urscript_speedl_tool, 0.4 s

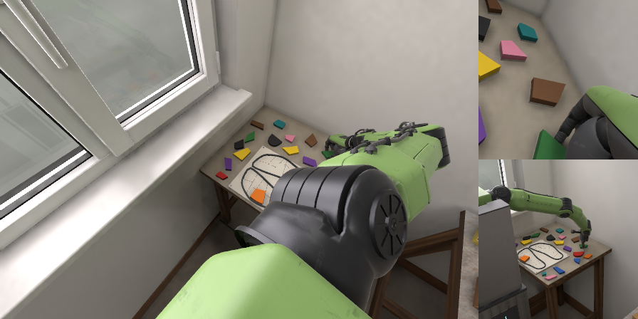R 417 712 526, 0 100 -1, -18 1 98, 18, tips 15 23 124, 15 70 126, 6 44 74, -10 40 66. Base. Head -49 56. Camera 732, 0 82 57, 100 0 0

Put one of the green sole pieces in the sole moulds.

speedl(in_tool([0.000, 0.000, 0.000, 0.00, 0.00, 0.00]), a=5)
rq_move(219)
set_thumb([0.000, 0.004, -0.002])
set_index([0.001, -0.005, -0.002])
set_middle([0.000, 0.000, -0.005])
set_ring([0.000, 0.000, -0.006])
set_base([0.000, 0.000, 0.000])
set_head([0.00, 0.00])
